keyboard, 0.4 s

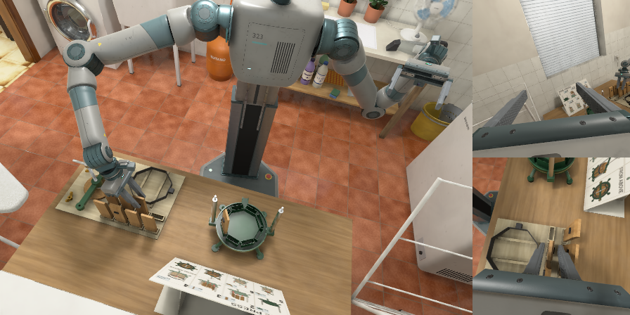R -264 1018 530, 36 93 -10, -25 0 -97, 34. L 603 542 678, -54 7 -84, -82 16 55, 128. Base. Camera 1148, 8 80 60, 99 -11 0

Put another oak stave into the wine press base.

R> x34
